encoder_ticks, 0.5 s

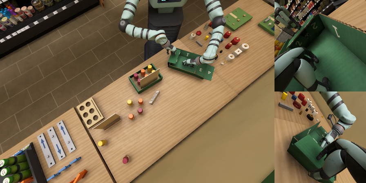R joints 68 40 -61 101 84 -60 20, 487 16 80, 3 9 -100, 38 92 9, 19, tips 13 12 104, 14 51 102, 5 37 62. L joints 63 37 -48 56 129 -97 -57, 556 159 1, 0 0 -100, 29 96 0, 28, tips 13 -11 91, 13 -67 91, 5 -36 63. Torso joints 220. Base. Camera 1104 -210 956, -32 -6 -95, 0 100 -6
2826,2503,1353,3199,3006,1367,2271,19,13,12,104,14,51,102,5,37,62,2769,2465,1507,2690,3513,949,1402,28,13,-11,91,13,-67,91,5,-36,63,220,0,0,2048

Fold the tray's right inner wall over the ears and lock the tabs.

2889,2477,1312,3154,3068,1280,2311,25,13,12,104,14,64,106,5,36,62,2766,2456,1506,2670,3510,951,1390,30,14,-9,91,12,-70,93,5,-36,63,219,0,0,2048
